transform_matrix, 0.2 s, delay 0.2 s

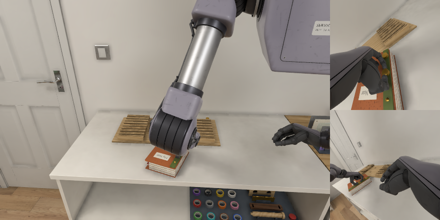R 212 -16 194, -19 83 -53, 92 34 20, 4, tips 15 37 125, 21 57 125, 5 57 125, -12 57 122, -30 58 110. L 220 363 53, 0 0 -100, -99 -16 0, 6, tips 12 -31 108, 22 -59 110, 5 -45 63, -12 -43 56, -28 -40 51. Base. Camera -559 207 690, 85 24 -46, 26 -97 -2
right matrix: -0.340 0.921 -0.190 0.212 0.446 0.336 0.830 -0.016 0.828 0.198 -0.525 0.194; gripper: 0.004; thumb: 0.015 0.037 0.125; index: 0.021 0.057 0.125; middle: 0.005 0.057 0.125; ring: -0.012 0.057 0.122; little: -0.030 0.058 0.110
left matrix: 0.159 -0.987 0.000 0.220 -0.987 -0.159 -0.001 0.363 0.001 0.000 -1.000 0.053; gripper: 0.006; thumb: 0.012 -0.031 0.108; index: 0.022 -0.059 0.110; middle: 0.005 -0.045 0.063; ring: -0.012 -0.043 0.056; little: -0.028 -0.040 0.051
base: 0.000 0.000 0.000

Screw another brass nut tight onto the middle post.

right matrix: -0.340 0.921 -0.190 0.212 0.447 0.336 0.829 -0.017 0.828 0.197 -0.526 0.194; middle: 0.005 0.056 0.125; little: -0.031 0.058 0.110
left matrix: -0.364 -0.931 0.002 0.220 -0.931 0.364 0.001 0.362 -0.001 -0.001 -1.000 0.052; gripper: 0.000; thumb: 0.021 -0.052 0.097; index: 0.020 -0.037 0.095; ring: -0.012 -0.043 0.055; little: -0.027 -0.039 0.051
